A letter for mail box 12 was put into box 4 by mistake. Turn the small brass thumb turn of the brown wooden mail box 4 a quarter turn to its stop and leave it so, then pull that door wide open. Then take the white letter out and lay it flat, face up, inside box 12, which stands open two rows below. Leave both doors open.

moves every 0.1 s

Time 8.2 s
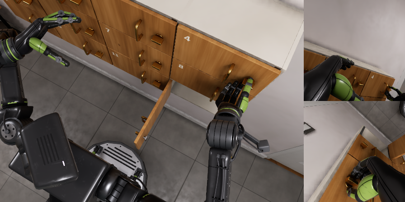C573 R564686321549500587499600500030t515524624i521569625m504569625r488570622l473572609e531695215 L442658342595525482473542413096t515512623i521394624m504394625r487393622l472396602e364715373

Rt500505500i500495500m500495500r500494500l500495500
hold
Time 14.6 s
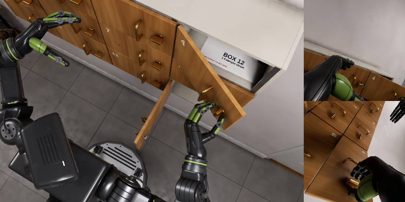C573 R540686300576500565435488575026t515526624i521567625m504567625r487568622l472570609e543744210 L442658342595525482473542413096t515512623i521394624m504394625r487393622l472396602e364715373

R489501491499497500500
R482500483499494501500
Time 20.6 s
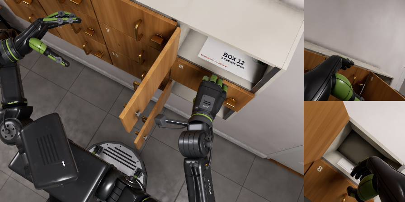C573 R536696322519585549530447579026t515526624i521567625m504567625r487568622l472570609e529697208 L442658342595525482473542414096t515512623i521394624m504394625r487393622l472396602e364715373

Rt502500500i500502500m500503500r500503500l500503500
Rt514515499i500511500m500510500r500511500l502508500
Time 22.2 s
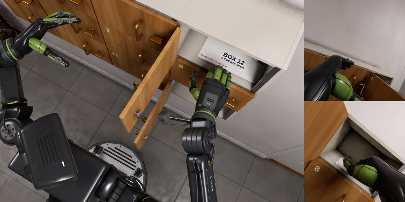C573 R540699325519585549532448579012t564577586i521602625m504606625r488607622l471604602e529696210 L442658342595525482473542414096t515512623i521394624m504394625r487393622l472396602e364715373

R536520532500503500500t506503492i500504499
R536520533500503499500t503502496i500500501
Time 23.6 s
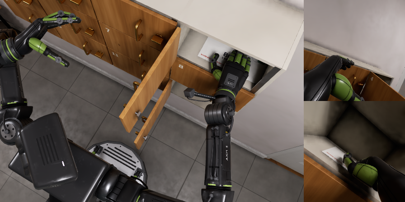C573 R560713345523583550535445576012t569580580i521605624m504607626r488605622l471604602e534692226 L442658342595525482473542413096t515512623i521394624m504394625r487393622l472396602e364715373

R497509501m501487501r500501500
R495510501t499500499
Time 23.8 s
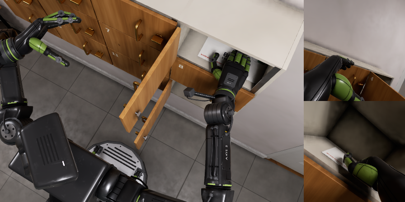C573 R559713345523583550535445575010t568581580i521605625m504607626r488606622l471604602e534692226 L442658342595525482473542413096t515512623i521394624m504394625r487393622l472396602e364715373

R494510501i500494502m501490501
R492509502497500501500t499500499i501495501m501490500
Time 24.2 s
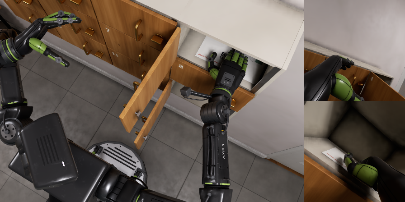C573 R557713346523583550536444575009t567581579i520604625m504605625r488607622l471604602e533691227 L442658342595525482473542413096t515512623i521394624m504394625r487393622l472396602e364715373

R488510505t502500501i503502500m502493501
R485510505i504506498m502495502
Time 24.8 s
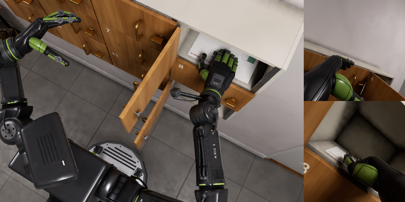C573 R549714344523584550535445576016t569580580i524610623m504612625r488608621l471604602e531690226 L442658343595525482473542413096t515512623i521394624m504394625r487393622l472396602e364715373

R488506480i493494502m502484502r500497500
R489506480i493493502m501484503r500496500
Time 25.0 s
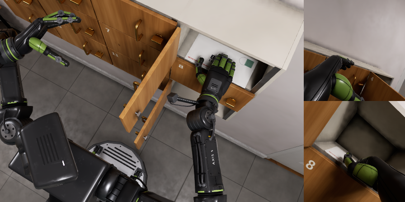C573 R547714340523583550535445576014t569580580i520608623m505610625r488606621l471604602e531691222 L442658342595525482473542413096t515512623i521394624m504394625r487393622l472396602e364715373

R489507481i494493502m500484502r500497501
R492507485i497493502
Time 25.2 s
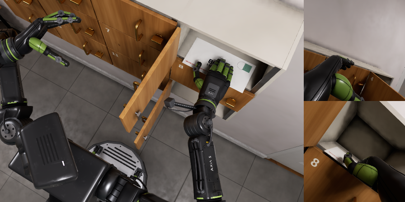C573 R545714336523583550535445576013t569580580i517607623m504609626r487605621l471604602e531693218 L442658342595525482473542413096t515512623i521394624m504394625r487393622l472396602e364715373

R495507490i501493502m499485502r499500502
R497502495i505493503r500501501
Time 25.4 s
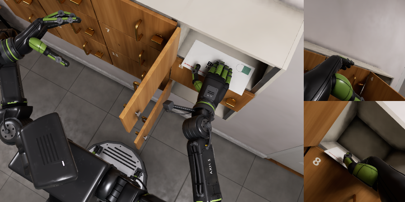C573 R544713335523583550535445576012t569580580i517606624m504608626r487605622l471604602e531694216 L442658342595525482473542413096t515512623i521394624m504394625r487393622l472396602e364715373

R499495498t499500500i508493503r500503500
R499490498i508493503m500488501
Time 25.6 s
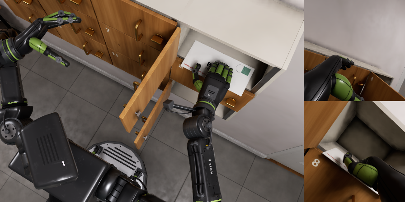C573 R544712335523584549536446576005t569580580i523601626m504600627r487607622l471604602e531694216 L442658342595525482473542413096t515512623i521394624m504394625r487393622l472396602e364715373

R497487496t499500499i506497501m500494499r500501499
R492484488t499500499i499504498m501504497
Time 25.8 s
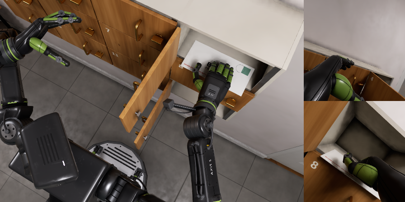C573 R544709334522585548536447577002t568580580i526599627m504596627r487608622l471604602e530692216 L442658342595525482473542413096t515512623i521394624m504394625r487393622l472396602e364715373

R488483478t499500499i496506498m500509498
R485482472i495506498m500509499
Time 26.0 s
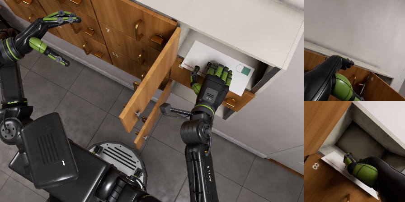C573 R541705328522585548536447577008t567580579i523604625m504603625r487607622l471604602e529693213 L442658343595525482473542413096t515512623i521394624m504394625r487393622l472396602e364715373

R484484472t501500501i497501500
R489490482i499501500
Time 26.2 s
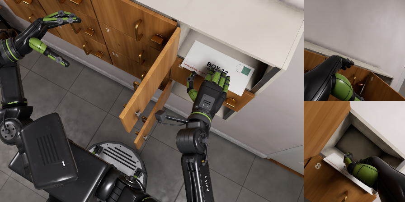C573 R537701323522584549536447577010t568580580i521605625m504606625r487607622l471604602e528696208 L442658342595525482473542414096t515512623i521394624m504394625r487393622l472396602e364715373

hold
Rt501500500
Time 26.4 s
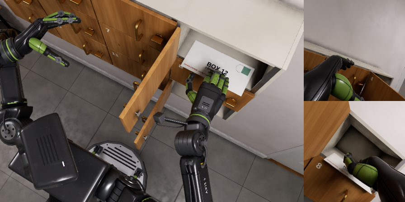C573 R537701322522585548536447577010t568580580i521605625m504606625r487607622l471604602e528696207 L442658342595525482473542413096t515512623i521394624m504394625r487393622l472396602e364715373

hold
hold
hold
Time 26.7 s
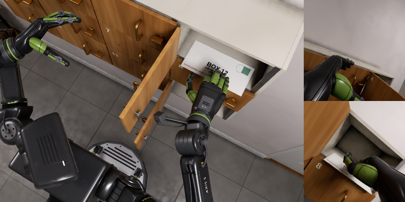C573 R537701322522585548536447577010t569580580i521605625m504606625r487607622l471604602e528696208 L442658342595525482473542413096t515512623i521394624m504394625r487393622l472396602e364715373

R502507498511499495500t499485516i500488500m500487500r500488500l501492505e513527492
R502513498521499491500t487469532i500488501e527556489
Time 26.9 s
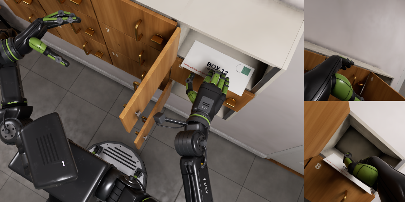C573 R538701322525581553534442574010t569578583i521602625m504603625r487605622l471603603e530700206 L442658343595525482473542413096t515512623i521394624m504394625r487393622l472396602e364715373

R501514498522498491500t464457539i500488500m500487500r500489500l501493504e527562495
R501511498517498492500t447462529i500489500m500487501r500489500e521556501
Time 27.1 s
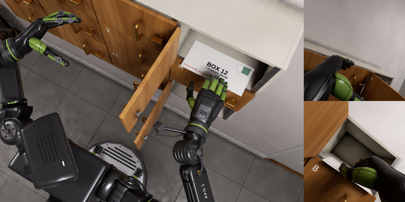C573 R538704322529569566529428563026t557552611i521592626m504593625r487596622l472596606e536714205 L442658342595525482473542413096t515512623i521394624m504394625r487393622l472396602e364715373

R499509500514498493500i500489500m500488501r500488500l501497502e521560510
R498509501514499493500t478472503i500489500m500488500r500489500l501495503
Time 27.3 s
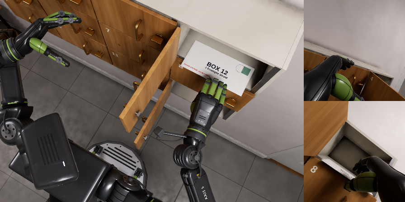C573 R539705322531560574523420555038t521531625i521584626m504585626r487588622l472595607e540727207 L442658342595525482473542413096t515512623i521394624m504394625r487393622l472396602e364715373

R501509503518499492500t494476500i500489500m500488500r500488500l501493503e516588535
R504509504521499491500i500488500m500487500r500488500l501491502e502589534
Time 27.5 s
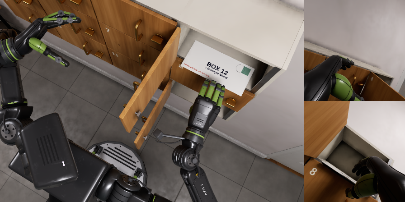C573 R538706324533547581518412544047t516516625i521578626m504578626r487581622l472591609e545746214 L442658342595525482473542413096t515512623i521394624m504394625r487393622l472396602e364715373

R506510505523500491500t499497499i500488500m500488500r500488500l501487501
R506507508526500490500t499507500i500494500m500494500r500489500
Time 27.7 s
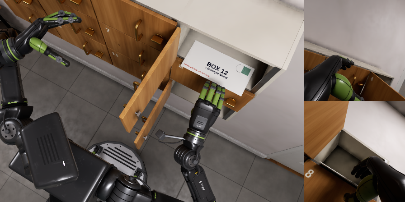C573 R540707325536531588512405528045t515510625i521570626m504569626r487573622l473583610e542765221 L443658342595525482473542413096t515512623i521394624m504394625r487393622l472396602e364715373

R506506511523501491500t500511500i500495500m500496500r500494500l500491499
R507505513516501493500t500512500r500496500l500491499e475552537
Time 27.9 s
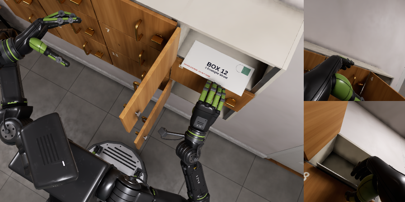C573 R542708327538512592505401511036t515516625i521567626m504567626r487567622l472577610e537781229 L442658342595525482473542413096t515512623i521394624m504394625r487393622l472396602e364715373

R507503514510500495500t500512500l500491500
R507502514506500497500t500506499i500496499m500498499
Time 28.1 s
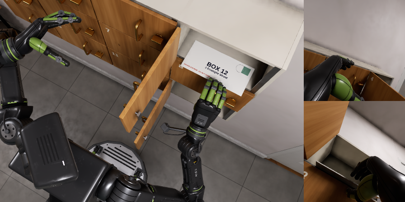C573 R543708330538505592502400504029t515521625i521566626m504566626r487566622l472572609e533789236 L442658343595525482473542413096t515512623i521394624m504394625r487393622l472396602e364715373

R505502509503500499500t500501500i500500499m500500499l500499500
Rt500502500i500501500l500499500
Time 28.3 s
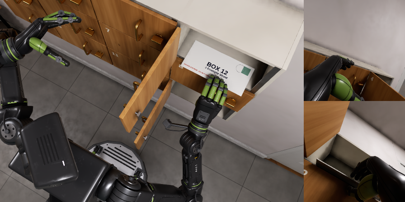C573 R544708333538500592500400500023t515526624i521563625m504565625r487566622l472568609e531790239 L442658343595525482473542413096t515512623i521394624m504394625r487393622l472396602e364715373

R500501500m500501500
Rt500503500
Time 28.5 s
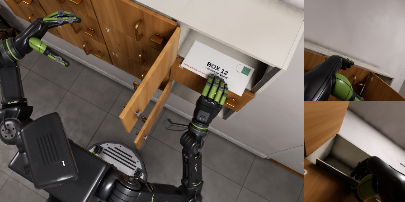C573 R545708333538500592500400500024t515526625i521565625m504565625r487566622l472568609e531790239 L442658342595525482473542413096t515512623i521394624m504394625r487393622l472396602e364715373

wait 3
R500500499
hold
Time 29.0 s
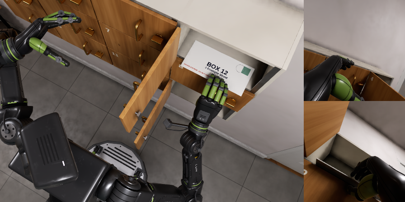C573 R545708333538501592500400500023t515528625i521566625m504565625r487566622l472568609e531790239 L442658342595525482473542413096t515512623i521394624m504394625r487393622l472396602e364715373

hold
Rt500503500i500497500m500498501r500497500l500497500
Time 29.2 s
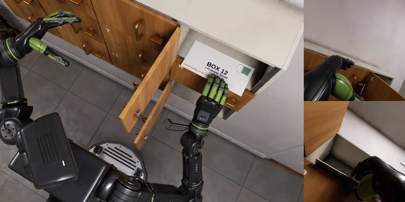C573 R545708333538501592501400500022t515528625i521566625m504565625r487566622l472568609e532790239 L442658342595525482473542413096t515512623i521394624m504394625r487393622l472396602e364715373

Rt500506500i500495500m500496501r500494500l500495500
Ri500495500m500495500l500494500
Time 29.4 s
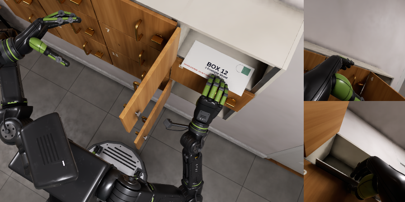C573 R545708333538500592501400500016t515532625i521562626m504563626r487562622l472564609e532790239 L442658342595525482473542413096t515512623i521394624m504394625r487393622l472396602e364715373

Rt500506500i500494500m500494500r500494500l500494500
Rt500505500i500494500m500494500r500494500l500494500
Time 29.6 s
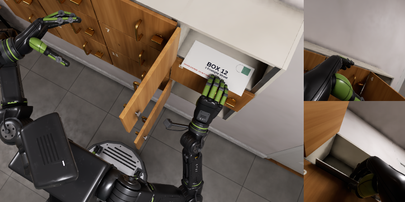C573 R545708333538500592500400500010t515535625i521559626m504559626r487559622l472560609e532790239 L442658342595525482473542413096t515512623i521394624m504394625r487393622l472396602e364715373

Rt500505500i500494500m500494500r500494500l500494500
Rt500506500i500494500m500494500r500494500l501494500
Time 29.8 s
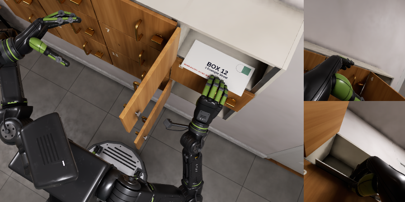C573 R545708333538500592500400500003t515538625i521555626m504556626r487555622l472556609e532790239 L442658342595525482473542413096t515512623i521394624m504394625r487393622l472396602e364715373

Rt500506500i500494500m500494500r500495499
Rt501509497i499495498m500497499r501497499l500495500
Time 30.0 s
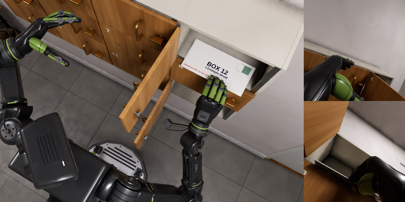C573 R545708333538500592500400500000t515538626i521553626m504554627r487553622l473554609e532790239 L442658342595525482473542413096t515512623i521394624m504394625r487393622l472396602e364715373

R500501500t502523489i499489494m500495496r501496498
Rt504534481i498484491m501492494r501495498
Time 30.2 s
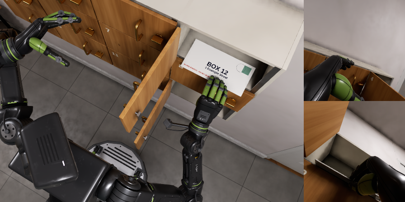C573 R545708333538500592500400500000t515539625i521553625m504553626r488553622l472552610e532790239 L442658342595525482473542413096t515512623i521394624m504394625r487393622l472396602e364715373

Rt505535480i499483491m501491494l501498499
Rt505534481i500482491r501494498l502497499
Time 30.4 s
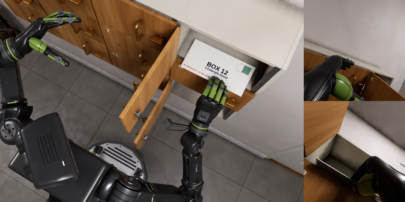C573 R545708333538500592500400500000t515541624i517553624m504553625r487553622l472551610e532790239 L442658342595525482473542413096t515512623i521394624m504394625r487393622l472396602e364715373

Rt505533482r501494497
hold
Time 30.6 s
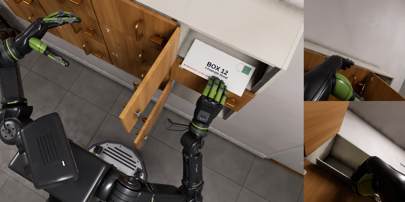C573 R545708333538500592500400500000t515541624i518553625m504553625r487553622l472551610e532790239 L442658342595525482473542413096t515512623i521394624m504394625r487393622l472396602e364715373

R500501499501500500500l501498499
R498498496501499497500
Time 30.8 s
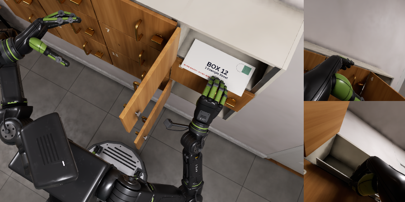C573 R545708333538500592499400500000t515541624i519553625m504553625r487553622l472551609e532790239 L442658342595525482473542413096t515512623i521394624m504394625r487393622l472396602e364715373

R495493490502498493500
R492490482504498491500
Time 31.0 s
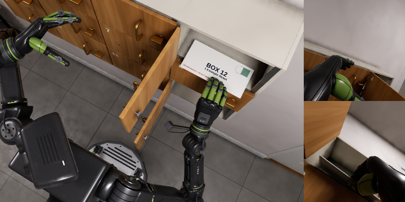C573 R544706330536496593492400498000t516542623i519554625m504553624r488551621l473549609e532789236 L442658343595525482473542413096t515512623i521394624m504394625r487393622l472396602e364715373

R490491476505498492500i501480491m500491496r500497499
R488494470506498494500
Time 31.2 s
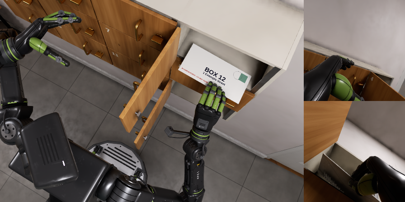C573 R541703325535490593487401494000t517543623i519555626m503553625r488550621l473549609e531789232 L442658342595525482473542413096t515512623i521394624m504394625r487393622l472396602e364715373

R487497464508498495500t502531483i501478489r500499500
R488501461509499495500
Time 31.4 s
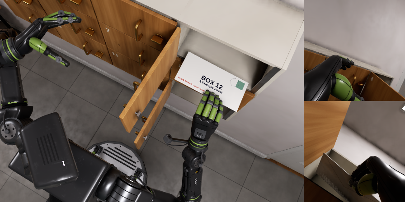C573 R539703316533483593483402488000t517543623i519555626m503552625r487550621l473549609e528792228 L442658342595525482473542413096t515512623i521394624m504394625r487393622l472396602e364715373

R491504460510499496500
R495507460511499496500
